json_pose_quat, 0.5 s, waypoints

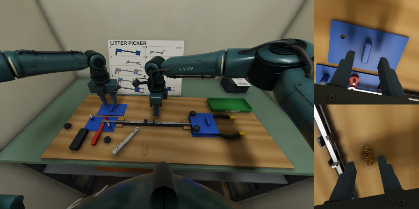R 487 21 55, 0 -1 -100, 100 0 0, 35. L 523 249 61, 0 0 -100, 1 -100 0, 38. Base. Head 2 43. Camera 112 4 442, 73 3 -68, 4 -100 0
{"right": {"position": [0.487, 0.021, 0.055], "rotation": [0.003, 0.707, 0.708, -0.004], "gripper": 0.035}, "left": {"position": [0.523, 0.249, 0.061], "rotation": [0.001, 1.000, 0.003, 0.000], "gripper": 0.038}, "base": [0.000, 0.000, 0.000], "head": [0.041, 0.751]}

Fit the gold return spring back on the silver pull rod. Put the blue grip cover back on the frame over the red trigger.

{"right": {"position": [0.491, 0.022, 0.038], "rotation": [0.001, 0.703, 0.711, -0.001], "gripper": 0.025}, "left": {"position": [0.522, 0.249, 0.043], "rotation": [0.002, 1.000, 0.001, -0.001], "gripper": 0.027}}
